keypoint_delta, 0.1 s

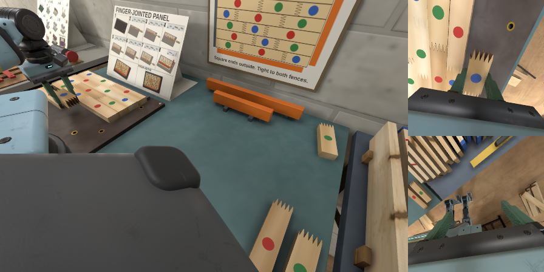R 307 84 -248, 0 100 0, 54 0 -84, 110. L -465 315 519, -1 100 1, -58 0 -81, 39. Base. Head 57 44. Camera 1242, 0 69 72, 100 0 0

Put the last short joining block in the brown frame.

L504520496503500505496500495 B500500500
